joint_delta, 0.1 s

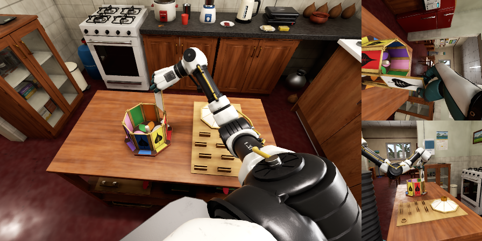R joints 33 33 89 80 -84 -102, 588 -289 1074, 68 18 -71, -16 98 9, 0, tips 14 37 124, 23 52 125, 6 53 125, -10 43 56, -22 41 51. Torso joints 444. Base. Head -35 50. Camera 55 -49 1542, 52 -37 -77, -58 -82 0

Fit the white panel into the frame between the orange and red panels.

R497498495499503492500t503516494i499493497m499491496r500500500l501499501 B500500500
